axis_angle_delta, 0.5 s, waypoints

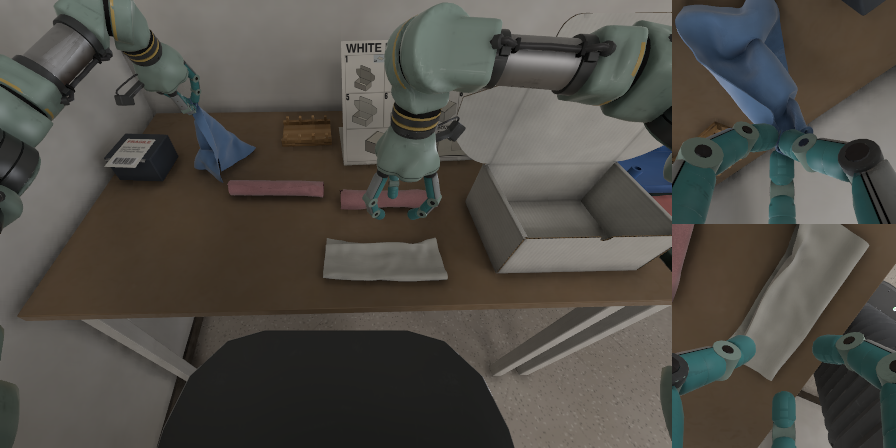R 449 -100 169, 0 0 -100, -100 0 0, 46, tips 0 -31 147, 27 15 146, -27 15 146. L 740 334 199, 50 0 -87, 12 99 7, 5, tips 0 5 144, 11 -7 147, -11 -8 147. Base. Head 0 50. Camera 104 1 534, 64 0 -77, 0 -100 0

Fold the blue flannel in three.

right position: 0.0 0.0 0.0; rotation: 0.20 0.98 0.03 0.1; gripper: 4.6; index: 0.0 0.0 0.0; middle: 0.0 0.0 0.0
left position: -0.1 -0.1 4.6; rotation: 0.30 -0.84 -0.45 5.1; gripper: 0.0; thumb: 0.0 -0.4 -0.2; index: -0.1 0.1 0.0; middle: 0.1 0.3 -0.1
base: 0.0 0.0 0.0
